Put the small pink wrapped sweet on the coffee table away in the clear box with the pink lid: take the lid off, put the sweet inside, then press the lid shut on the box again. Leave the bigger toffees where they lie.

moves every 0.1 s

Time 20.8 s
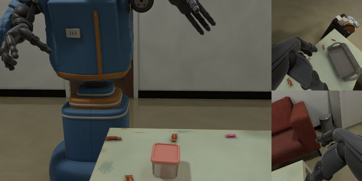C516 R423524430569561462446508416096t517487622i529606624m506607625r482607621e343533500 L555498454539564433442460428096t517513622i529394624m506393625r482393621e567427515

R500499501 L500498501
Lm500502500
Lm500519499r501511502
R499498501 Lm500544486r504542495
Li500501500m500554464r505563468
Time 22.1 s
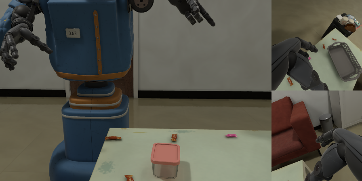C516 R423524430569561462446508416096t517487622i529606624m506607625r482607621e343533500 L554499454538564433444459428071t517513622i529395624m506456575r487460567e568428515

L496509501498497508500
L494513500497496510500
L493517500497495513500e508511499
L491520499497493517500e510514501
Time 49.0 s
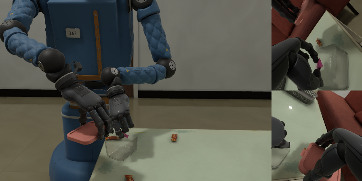C516 R471574412509599511585498447079t517498625i528594626m506594624r483594621e392509470 L491595438534594494493509599006t517471607i525439609m506456568r487459561e532550518

Ri500477501r499492500 L500517501
Ri500477501r499492500 L500514502t500499500m500500501
Ri500477501r499492500 L500507501500500500500i500501500m500500501
Ri500477501r499492501 Lt500501500i500499500m500500499
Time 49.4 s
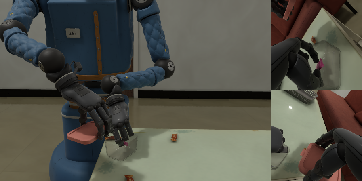C516 R471574412509599511585498447079t517498625i528594626m506594624r483594621e392509470 L491601439534594494493509599006t517471607i525440609m506456569r487459561e531551519

Ri500477501m499483500r499491501 Lt500502500i500498500m500500499
Ri500477501r499492501 Lt500503500i500497500
Ri500477501r499492500 Lt500501500i500496500m500500504r500501503
Rt501542499i500477501m499483499r499493500 Lm500500505r500501504
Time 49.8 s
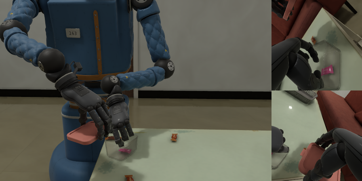C516 R471574412509599511585498447079t517498625i528594626m506594625r483594621e392509470 L491601438534594494493509599010t517473607i525437609m506456569r487459562e531551519

Ri500477501m499483499r499493500 Li500498500
Ri500477501r499492500 Lm500500503r500500503
Ri500478501m499484499r499492500 Lm500500502
Ri500478501m499484499r499492500
Ri500478501m499484499r499492500 Lm500500501
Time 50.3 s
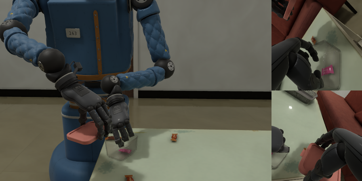C516 R471574412509599511585498447079t516497625i528593627m506593625r483593621e392509470 L491601438534594494493509599011t517473607i526435609m506456574r487460566e531551519

Ri500478501m499484499r499492500
Rt503543499i500478501r499492500 L500497501
Ri500478501m499485499r499492500 L500491501e503498495
Ri500478501m499485499r499492500 L500482501
Ri500478501m499485499r499492500 L501474502499498502500
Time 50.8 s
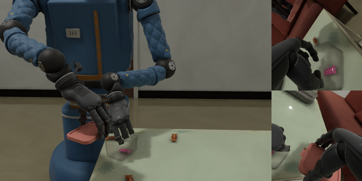C516 R471574412509599511585498447079t516497625i528593627m506593625r483593621e392510470 L491597438534594494493509599011t517473607i526435609m506456575r487460566e532550518

Ri500478501m499485499r499492500 L502471504498496505500t500503500i500497500
Ri500478501m499485499r499492500 L504480507496494509500t501509500i501492500
Ri500478501m499485499r499492500 L506491509494491513500t500513502i501487502
Ri500478501m499485499r499492500 L507497511493490514500t500516509i501484509
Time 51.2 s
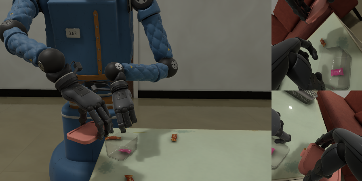C516 R471574412509599511585498447079t516497625i528593627m506593625r483593621e392510470 L492590441522597491482513598023t517481608i526427610m506456575r487460566e535550523

Ri500478501m499485499r499492500 L506497511493490514500t500515514i501486515
Ri500478501m499485499r499492500 L506497511494490514500t500517513i501483512
Ri500478501m499485499r499492500 L507497510494490514500t500516507i501488506e509498521
Ri500478501m499485499r499492501 L507497510493490514500i501490501e509497521
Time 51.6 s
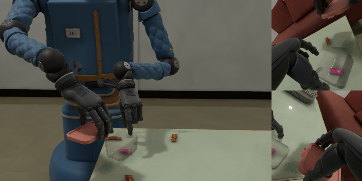C516 R471574412509599511585498447079t516497625i528593627m506593625r483593621e392510470 L494589445502599483465516592056t517503624i528405625m506456575r487460566e539550534

Ri500478501m499485499r499492501 L506498511493490514500t500505500
Ri500478501m499485499r499492500 L506498511493490515500i500498500
Ri500478501m499485499r499493500 L506498511493490515500
Ri500478501m499485499r499493500 L506497511493490514500
